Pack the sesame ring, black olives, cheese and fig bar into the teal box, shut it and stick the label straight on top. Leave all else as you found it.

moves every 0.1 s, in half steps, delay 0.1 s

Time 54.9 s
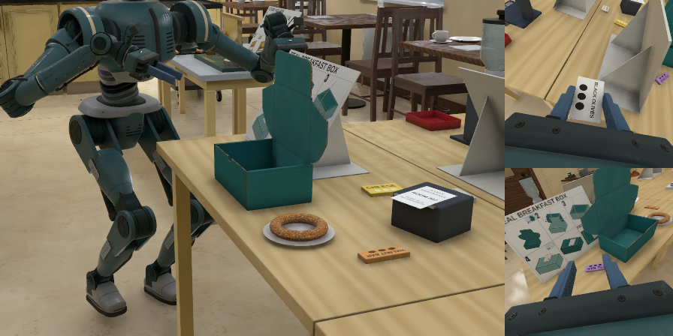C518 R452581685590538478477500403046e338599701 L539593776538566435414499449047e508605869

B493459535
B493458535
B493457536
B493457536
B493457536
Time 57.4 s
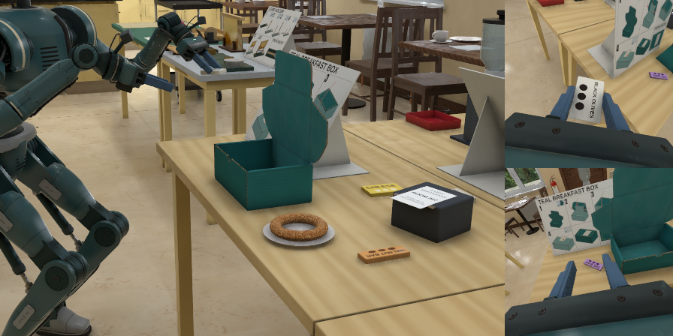C518 R451581660587538533536500407046e348598608 L471593784568566468458499409047e393605843

B495473522
B496475522
B496477520
B496479518
B496480516
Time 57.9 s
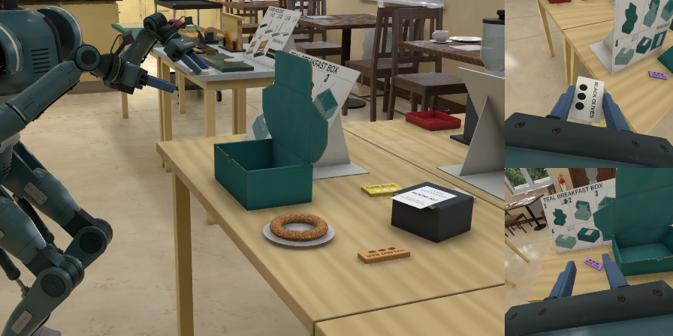C518 R452581657584538540543500410046e353598598 L463593782571566473465499406047e380605835

B497482516
B497484514
B497485512
B497487510
B498489509
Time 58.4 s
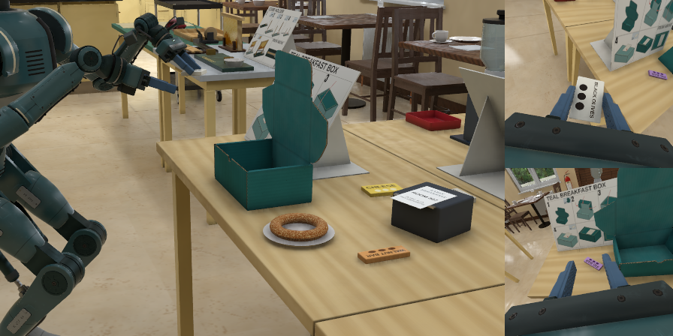C518 R453581654582537544547500412046e357598591 L457593780572566477470500405047e372605829

B499491508
B499493506
B499495505
hold
B500498501
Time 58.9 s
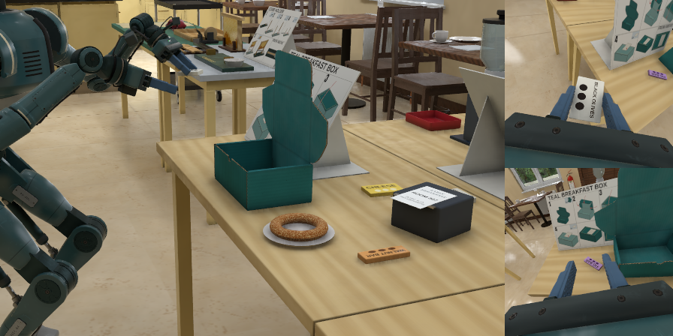C518 R453581654581537545549500413046e359598588 L455593780572566479472500404047e369605827

B500498501
B501496502
B502493502
B504490503
B505487505
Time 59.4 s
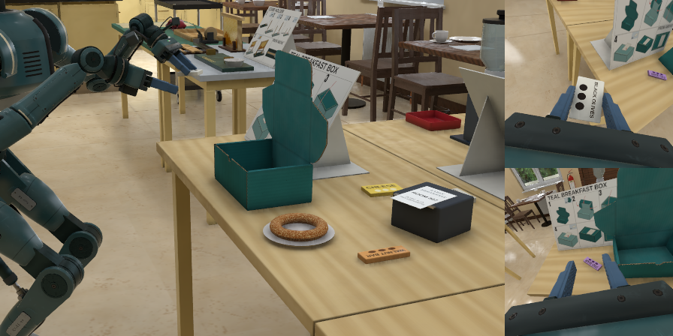C518 R454581652581538546549500413046e360598586 L455593778572566479472499404047e369605825

B506484506
B507481507
B507479507
B508476508
B509474509
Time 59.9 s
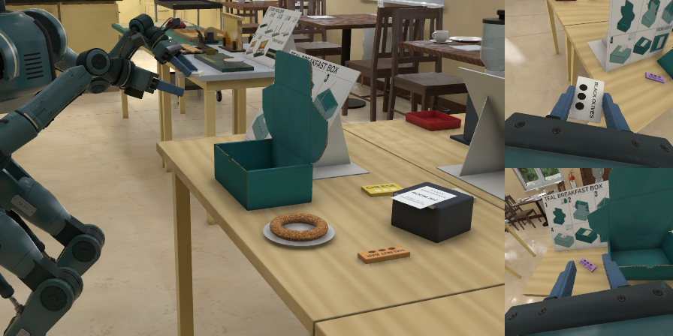C518 R459581645579538548552500414046e366599576 L457593771573566481475499403047e369605816

B511472511
B511470511
B512467512
B512465512
B513464513
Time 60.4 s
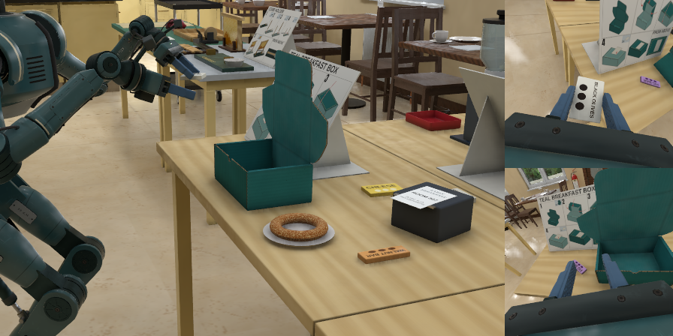C518 R467581634577538551555500417046e377598562 L459593760574566484479500402047e370605801

B514463513
B514462514
B514461514
B514460515
B515459515
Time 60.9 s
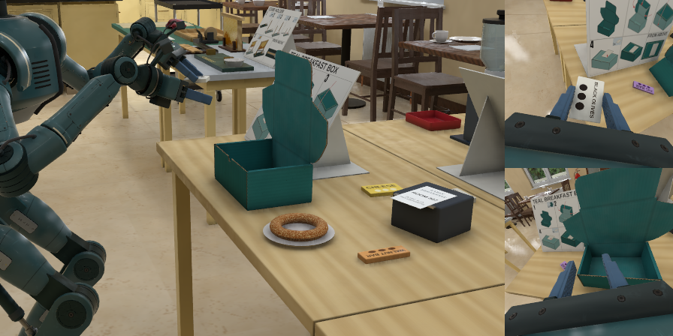C518 R478581620574538555560500420046e391598544 L464593745574566488484499401047e372605783

B515459515
B515459514
B515459514
B515459515
B515460515
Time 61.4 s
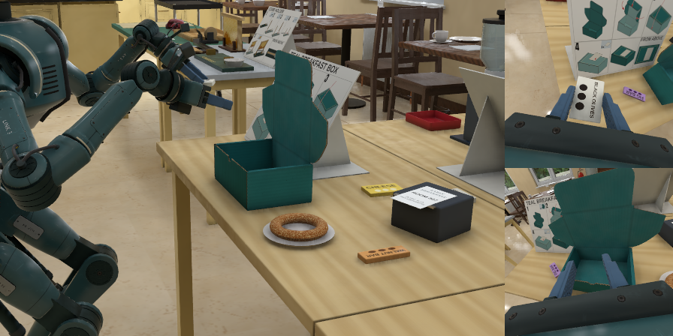C518 R490581606571538559564500423046e407598526 L469593730575566492490500401047e376605763

B514461514
B514462514
B514463514
B513464513
B512465512
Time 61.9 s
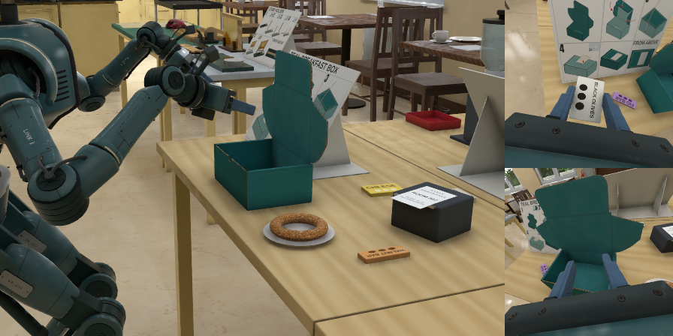C518 R501581596569538562567500426046e423598511 L474593719575566495494500400047e380605746

B512467512
B511469511
B510471510
B509474509
B509476509
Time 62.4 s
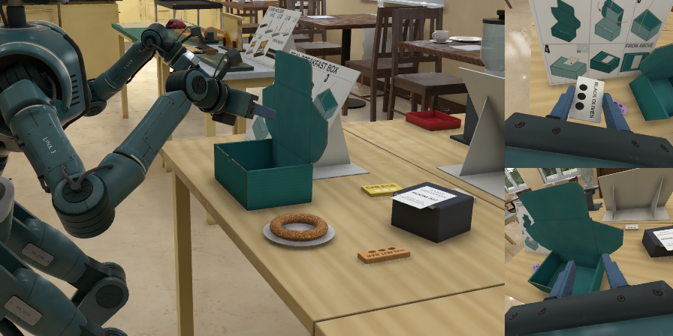C518 R511581586566537565570500429046e436598498 L479593708575566499499500400047e383605732

B508479508
B507481507
B506484506
B505486505
B504489504
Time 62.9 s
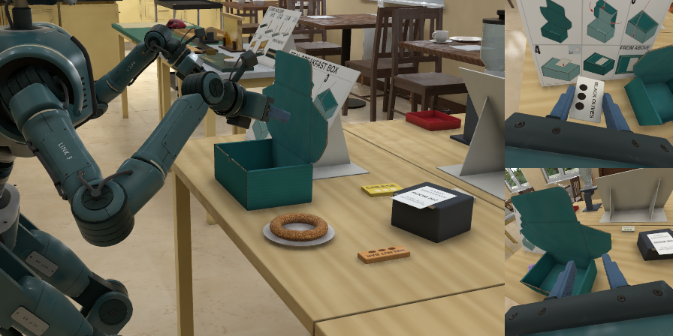C518 R516581582564538567572500431046e445598492 L482593703575566500501500400047e386605723

B503492502
B501495501
hold
hold
hold
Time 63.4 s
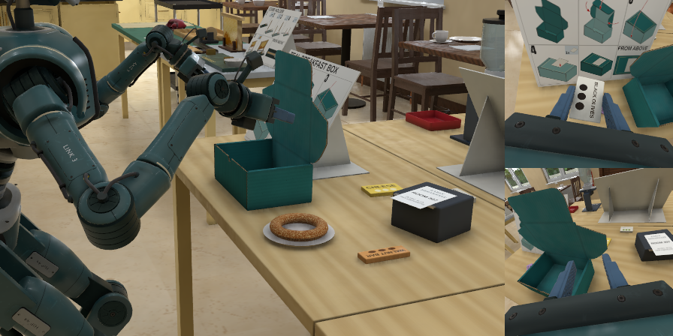C518 R517581580564537567572500431046e446598490 L482593701575566501501500400047e386605721

hold
hold
R504520485496506505500
R512542469494512511500
R518564451492520514500
R520578442489524517500
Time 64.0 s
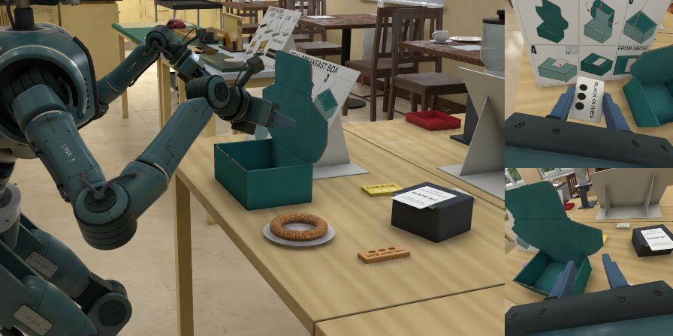C518 R519587576566542562568501427046e443598487 L482593701575566500501499400047e386605721

R521586435488526518500
R521586435487526520500
R522588433487526520500
R521588435487526520500
R518582438486524517500
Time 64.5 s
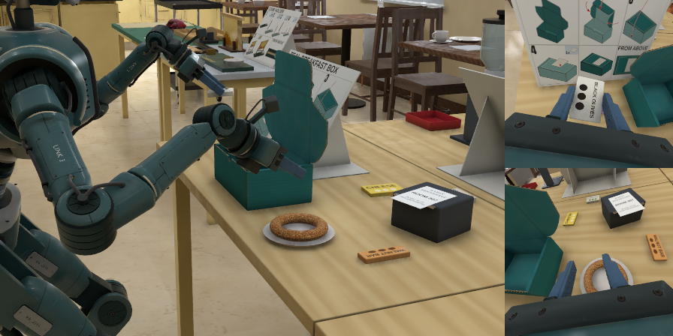C518 R524609559569560541549502413046e437599484 L482593701575566501501499400047e386605721

R516572444488522516500
R512556459492518514500
R510538472495512509500
R504518485498506503500
hold
